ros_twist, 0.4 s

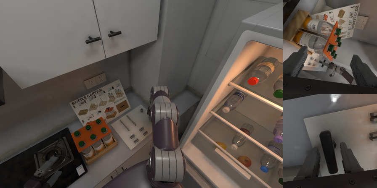R 428 -472 860, 0 0 -100, -8 100 0, 45. L 393 189 1067, 62 -69 -38, 26 -28 92, 94. Base. Head -36 46. Camera 8 -49 1760, 56 -41 -72, -59 -81 0

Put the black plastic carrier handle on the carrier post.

right_twist: {linear: {x: -0.001, y: -0.001, z: -0.001}, angular: {x: 0.00, y: 0.01, z: 0.00}}
right_gripper: {position: 0.009}
left_twist: {linear: {x: 0.000, y: 0.000, z: 0.000}, angular: {x: 0.00, y: 0.00, z: 0.00}}
left_gripper: {position: 0.094}
cmd_vel: {linear: {x: 0.000, y: 0.000}, angular: {z: 0.000}}
head: {pan: 0.00, tilt: 0.00}
